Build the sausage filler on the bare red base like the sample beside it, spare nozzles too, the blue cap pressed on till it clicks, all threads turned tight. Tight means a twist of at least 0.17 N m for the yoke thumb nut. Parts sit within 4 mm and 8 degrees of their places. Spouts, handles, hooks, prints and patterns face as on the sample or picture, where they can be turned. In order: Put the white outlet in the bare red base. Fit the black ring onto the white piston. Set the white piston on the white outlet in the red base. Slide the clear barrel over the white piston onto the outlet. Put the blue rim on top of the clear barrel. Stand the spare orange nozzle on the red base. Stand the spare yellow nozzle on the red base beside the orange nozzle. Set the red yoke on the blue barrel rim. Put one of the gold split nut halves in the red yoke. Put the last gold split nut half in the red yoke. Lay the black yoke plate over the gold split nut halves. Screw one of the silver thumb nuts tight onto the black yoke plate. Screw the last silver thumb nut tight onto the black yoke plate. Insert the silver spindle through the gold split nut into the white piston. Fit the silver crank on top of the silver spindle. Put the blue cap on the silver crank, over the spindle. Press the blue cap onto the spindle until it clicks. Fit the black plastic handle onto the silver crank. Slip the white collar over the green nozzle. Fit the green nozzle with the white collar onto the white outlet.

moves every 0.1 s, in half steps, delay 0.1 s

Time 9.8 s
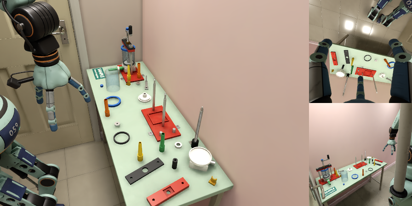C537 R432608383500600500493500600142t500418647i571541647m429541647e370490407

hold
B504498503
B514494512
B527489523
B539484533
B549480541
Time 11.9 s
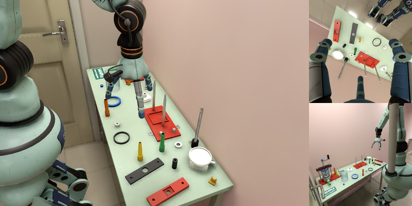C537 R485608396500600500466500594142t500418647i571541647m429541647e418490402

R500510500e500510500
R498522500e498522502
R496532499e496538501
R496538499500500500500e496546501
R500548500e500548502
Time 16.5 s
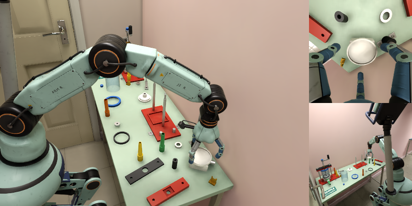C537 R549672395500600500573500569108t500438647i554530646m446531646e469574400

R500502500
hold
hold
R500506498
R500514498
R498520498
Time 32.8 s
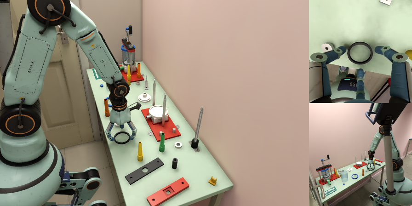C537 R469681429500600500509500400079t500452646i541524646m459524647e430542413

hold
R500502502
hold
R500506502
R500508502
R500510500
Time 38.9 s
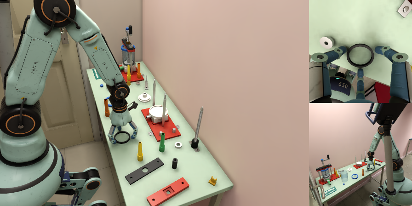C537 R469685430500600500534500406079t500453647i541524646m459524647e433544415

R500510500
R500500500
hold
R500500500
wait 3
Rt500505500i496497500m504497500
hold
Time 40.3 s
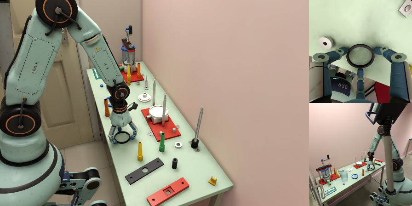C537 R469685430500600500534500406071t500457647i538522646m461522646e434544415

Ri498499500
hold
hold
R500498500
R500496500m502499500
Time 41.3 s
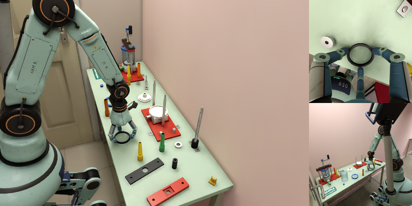C537 R469683430500600500534500406067t500458647i536521647m464521646e432543414

R500492500
Ri501500500
hold
Rt500496500i503502500m497502500
Ri504502500
R500502500t500496500m497502500
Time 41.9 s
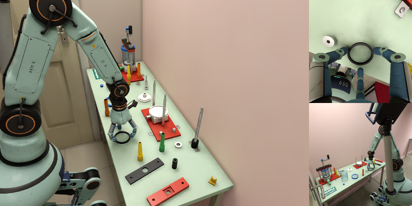C537 R469682430500600500534500406073t500455647i538522646m461522646e431543413

R500506500
R500510500
R500512498
R500512498
R500510500
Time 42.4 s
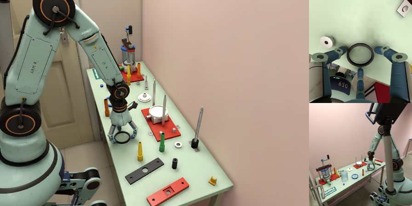C537 R469685430500600500534500406077t500453647i540523646m460523646e433544414

R500510500
R500510500
R500512500
R500514500
R500518500
Rm500501502
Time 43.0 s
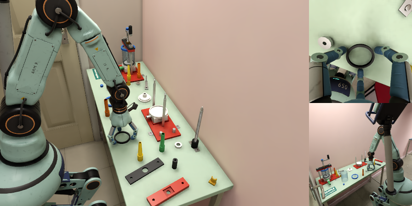C537 R469685430500600500534500406077t500453646i540523646m460523645e434544415

hold
hold
Rt500501500i499499501m501499501
Rt500505499i494497500m506497500
Rt500509499i490494499m510494499
Rt500510499i487493499m513493499
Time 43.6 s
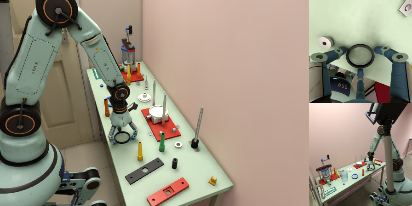C537 R469685430500600500534500406076t500454646i540523646m460523645e434544415

Rt500509499m513493499
Rt500510499i490494499m511494499
Ri493496500m507496500
Rt500506500i496498500m504498501
Ri499499501m501499502
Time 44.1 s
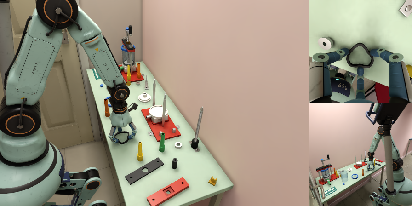C537 R469686430500600501534500406055t500461645i529517645m470517644e434544415

R500514498t500502501i501500501m499501502
R500510498i502501501m498501502
R500506498t500501501
R500504498i503501501m497502501
R500500498i502501501
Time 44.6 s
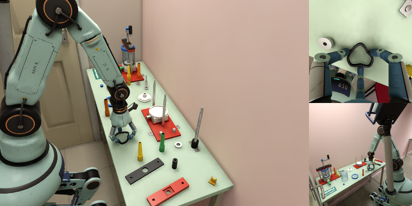C537 R469685430500600500534500406056t500461646i531518646m470517645e434544415

R498498498m497502501
R498496500t500501500i500501500
R500494500t500499500i500501500
R502492500
R500492500
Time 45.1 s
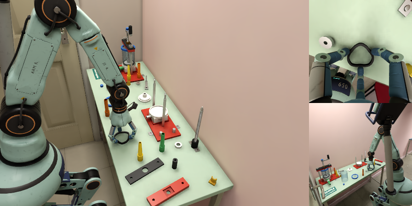C537 R469684430500600500534500406062t500460647i533520646m467519646e433544414

R500494500
R500494500t500499500i502500500m498501500
R500494500t500498500i503501500m497502500
hold
hold
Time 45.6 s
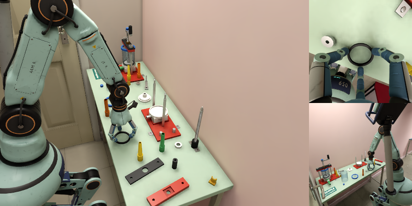C537 R469683430500600500534500406065t500459647i535520646m465520646e431543414

hold
hold
R500496500
R500492498
R504490486
R510490473
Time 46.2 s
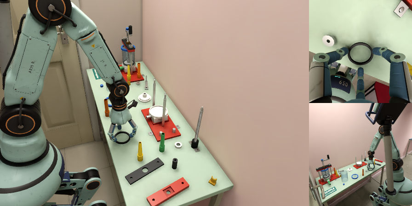C537 R469681429500600500534500406067t500458647i536521646m464521646e430542413

R513492465
R513496465
R508500475
R504500484
R503500492
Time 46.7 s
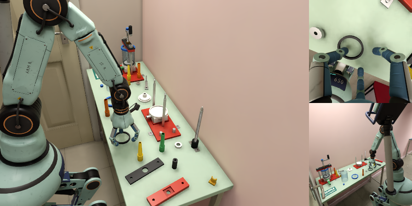C537 R471680422500600500534500406067t500458647i536521646m464521646e430542410

hold
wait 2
Rt500498501i502501501m498501501
Rt500489503i511506503m490506503
Rt500478503i519511503m481510503
Rt500466500i529517500m471516500
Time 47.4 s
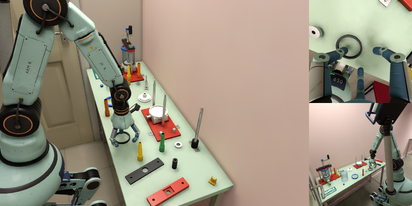C537 R472680421500600500534500406079t500452649i541524648m459524648e430542410

Ri526515497m473515497
Rt500483498i518510497
Rt500493498m492505498
Rt500496499
hold
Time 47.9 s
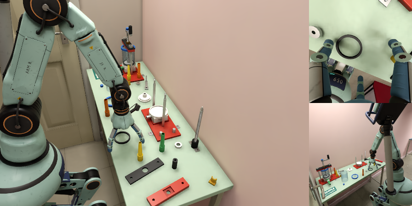C537 R472680421500600500534500406142t500420648i571541647m429541647e430542410

Rt500497499
Rt500512500i489494500m510494500
Rt500512500
Rt500511499m509495499
Rt500507499i492495499m509495499
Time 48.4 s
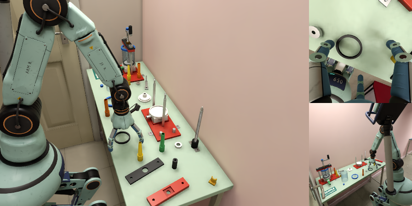C537 R472680421500600500534500406126t500429647i561535647m438536647e430542410

Rt500506500i491495500m510495500
Rt500506500i490494500m511494500
Rt500506500i490494500m511494500
Rt500507500i490494500m509494500
Rt500507500i496498500m504497500
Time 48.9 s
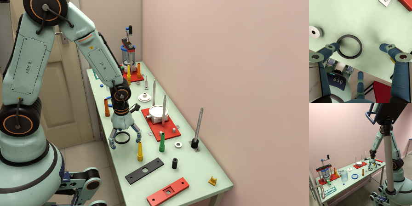C537 R472680421500600500534500406100t500438647i549528647m452528647e430542410

Rt500508500i496498500m503498500
Rt500508500
Rt500501500i493496499m507496499
Rt500512499i478488496m521488496
Rt500501500i497498500m503498500
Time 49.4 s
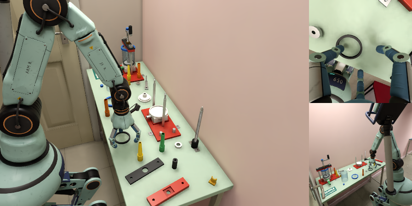C537 R472680421500600500534500406083t500447647i542524646m459524646e430542410

Rt500502500i505503501m495503501
hold
hold
hold
Rt500510495i490494491m510494491
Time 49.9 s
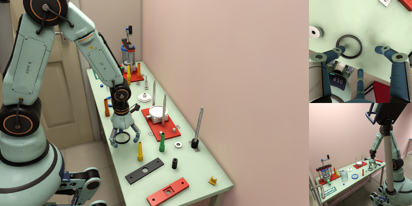C537 R472680421500600500534500406082t500450647i543525647m457524647e430542410

Rt500512493i490494492m510494492
Rt500512492i490494491m511494490
Rt500512490i489494491m511494491
Rt500511492i490494493m511494494
Ri490494496m510494497
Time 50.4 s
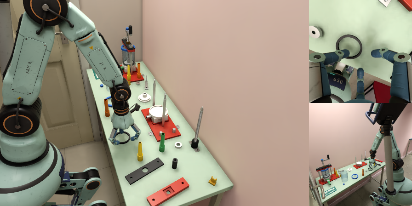C537 R472680421500600500534500406049t500467636i528516635m472516635e430542410

Rt500504498m505497499
Rt500503500i495497500m505497500
Rt500504500i495497500m505497500
Rt500506500
Rt500504499i498499498m502499498
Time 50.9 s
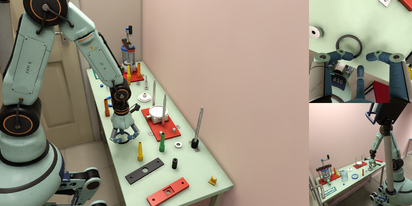C537 R472680421500600500534500406029t500475633i519511633m482510633e430542410

Rt500509495i491495493m509495493
Rt500501499i497498498m503498498
Rt500505498i491495496m509495496
Rt500499503i504502504m496502504
Rt500502500i498499500m501499500
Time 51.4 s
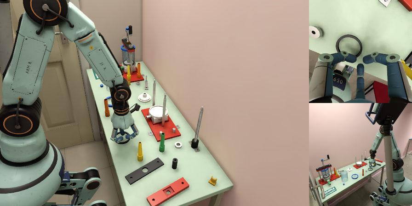C537 R472680421500600500534500406013t500482630i511506629m489506629e430542410

Rt500499502i506503504m494504504
hold
hold
R500506500
R500512500m499500500
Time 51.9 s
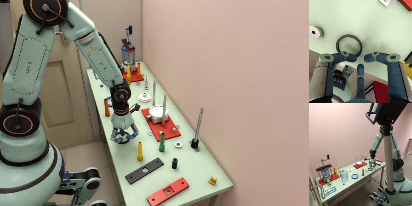C537 R472680421500600500534500406021t500481632i516509633m484510633e430542411

R500516500
R500518500
R500514500
R500510500
hold
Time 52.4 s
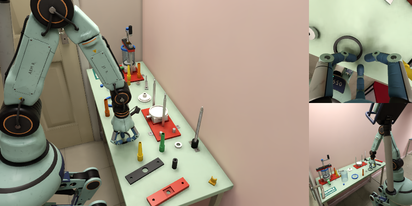C537 R472684421500600500534500406022t500481633i517509633m483509633e434544412

hold
hold
R500502500
R500504500
R500506500
R500508500
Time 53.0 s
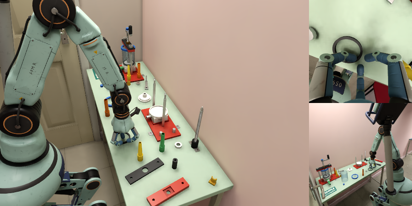C537 R472685421500600500534500406022t500481633i517509633m483509633e435544412

R500510500
R500510500
R500510500
R500510500
R500510500
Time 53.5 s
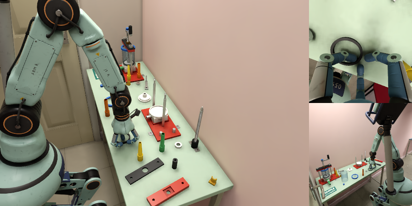C537 R472688421500600500534500406022t500481633i517509633m483509633e437546412

R500510500
R500510500
R500500500
hold
hold
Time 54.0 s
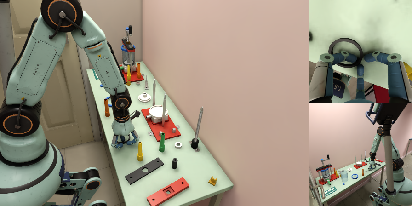C537 R472689421500600500534500406022t500481632i517509633m483509632e438546413

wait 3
Rt500502500i498499500m502499500
Rt500505500i495498500m504498500
hold
R500502500t500504500i495498500m504498500
Rt500504500i496497500m504498500
R500502500t500504500i496497500m504498500
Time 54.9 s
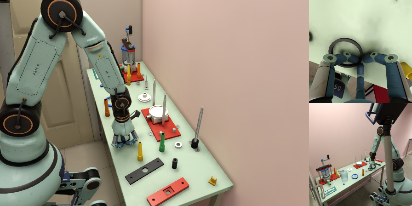C537 R472689421500600500534500406010t500487632i511507633m488507632e438546413

Rt500504500i496497500m504498500
Rt500499500i499500500m504498500
Rt500501499i498499498m501499499
Rt500503498i496497497m503497497
Rm502498497
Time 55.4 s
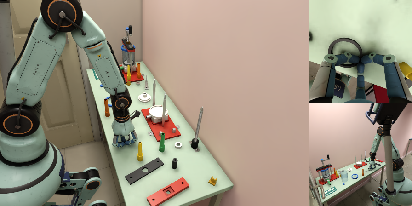C537 R472689421500600500534500406005t500488632i508505632m492506632e438546413

hold
hold
hold
R500498500
R500492500
R500486500t500504498i498496498
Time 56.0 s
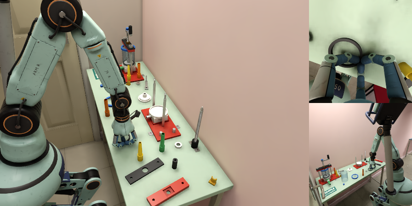C537 R472688421500600500534500406004t500489632i508505632m492506631e438546413

R500484500m501497500
R500482500
R500484500
R500490500
hold
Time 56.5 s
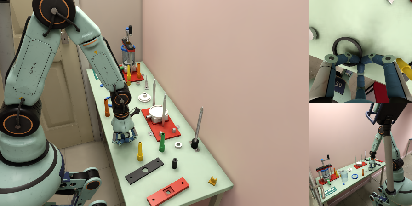C537 R472684421501600500534500406004t500489633i508505632m492505632e434544411

hold
hold
R500494500
R500486502
R499472504
R497462506m500497499
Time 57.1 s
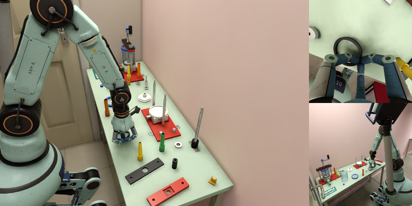C537 R472682421500600500534500406004t500489633i508505632m492505632e431542411

R497454510
R497454518
R497462538504506501500
R494468560510512501500
R491478576514514502500
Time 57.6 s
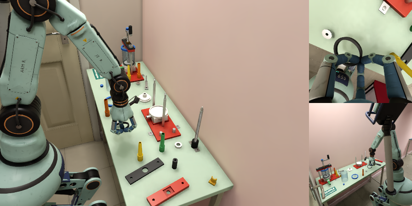C537 R471671428501600502531502405004t500489633i508505632m492505632e421538409

R492488584516516502500
R492492586516516502500
R492492588518516503500
R494492584518516501500
R496492586516518500500
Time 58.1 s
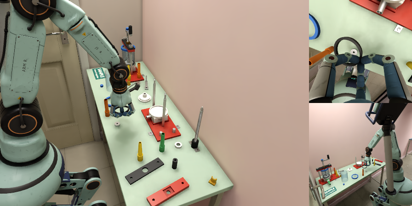C537 R468668451500599516517515403004t500489633i508505632m492505632e422538412

R502494585516518502500
R512496585518518503500
R523500580518518501500
R530502573518516501500
R539506566516516500500
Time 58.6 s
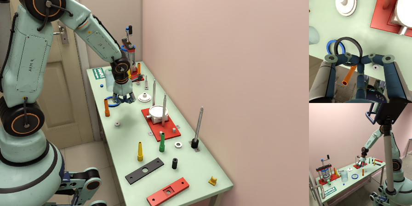C537 R471667473503596529500529404004t500489633i508505632m492505632e427542418

R548508561516516500500
R552510558516514500500
R553510552514514500500
R551510550512514500500
R548510545512512500500
